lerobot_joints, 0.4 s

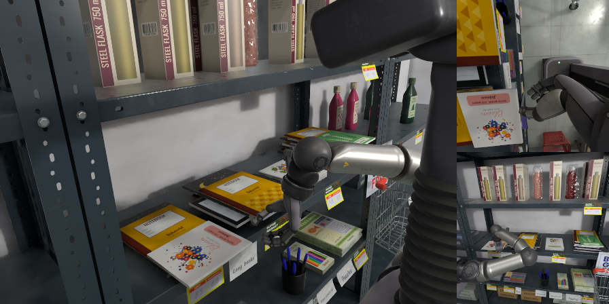R joints 129 75 81 135 108 84 26, 391 -140 76, 69 50 -53, -43 -31 -85, 26, tips 12 20 105, 17 59 105, 3 59 105, -11 59 102. Torso joints 593. Base. Camera 6 323 459, 68 -66 -32, -71 -70 -5
{"j1.pos": 128.9, "j2.pos": 75.4, "j3.pos": 80.7, "j4.pos": 135.1, "j5.pos": 107.9, "j6.pos": 83.9, "j7.pos": 25.6, "grip.pos": 33, "thumb_x.pos": 12.1, "thumb_y.pos": 20.2, "thumb_z.pos": 104.8, "index_x.pos": 17.4, "index_y.pos": 59.1, "index_z.pos": 105.3, "middle_x.pos": 3.2, "middle_y.pos": 59.0, "middle_z.pos": 105.1, "ring_x.pos": -10.9, "ring_y.pos": 59.2, "ring_z.pos": 102.0, "t1.pos": 593.5, "forward.pos": 0.0, "left.pos": 0.0, "turn_left.pos": 0.0}

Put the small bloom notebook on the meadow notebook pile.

{"j1.pos": 121.4, "j2.pos": 77.9, "j3.pos": 74.8, "j4.pos": 128.8, "j5.pos": 102.9, "j6.pos": 77.2, "j7.pos": 5.3, "grip.pos": 33, "thumb_x.pos": 12.3, "thumb_y.pos": 20.1, "thumb_z.pos": 104.8, "index_x.pos": 17.4, "index_y.pos": 59.0, "index_z.pos": 105.3, "middle_x.pos": 3.1, "middle_y.pos": 58.9, "middle_z.pos": 105.1, "ring_x.pos": -10.9, "ring_y.pos": 59.3, "ring_z.pos": 102.0, "t1.pos": 593.5, "forward.pos": 0.0, "left.pos": -0.2, "turn_left.pos": 0.0}
